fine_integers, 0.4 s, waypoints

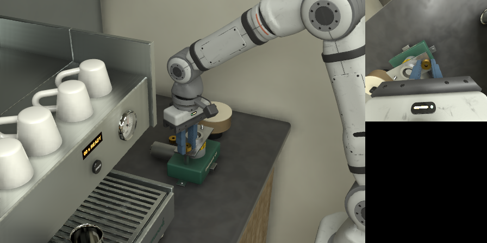R 516 -95 99, 0 0 -100, 42 91 0, 25. Base. Camera 121 906 864, 32 -78 -54, -93 -37 0
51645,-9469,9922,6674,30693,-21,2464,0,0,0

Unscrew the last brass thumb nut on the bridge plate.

51574,-9516,9900,7907,30399,-22,3464,-11,0,0
